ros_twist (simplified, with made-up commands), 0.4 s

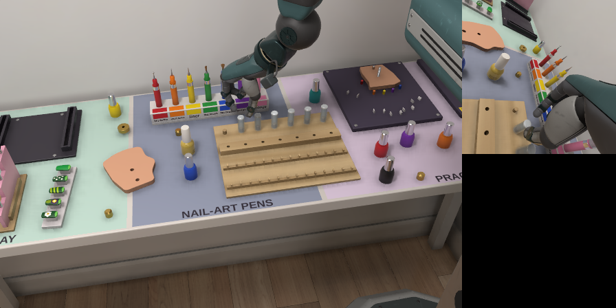R 385 375 66, 0 0 -100, 68 73 0, 10, tips 15 29 124, 15 65 126, 7 44 75. Base. Camera -391 500 674, 72 -9 -68, -17 -98 -5

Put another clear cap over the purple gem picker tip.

twist: {linear: {x: -0.002, y: 0.002, z: -0.050}, angular: {x: 0.00, y: 0.00, z: 0.00}}
gripper: {position: 0.011}
thumb: {thumb_x: 0.000, thumb_y: 0.000, thumb_z: 0.000}
index: {index_x: 0.000, index_y: 0.000, index_z: 0.000}
middle: {middle_x: 0.000, middle_y: 0.000, middle_z: 0.000}
cmd_vel: {linear: {x: 0.000, y: 0.000}, angular: {z: 0.000}}
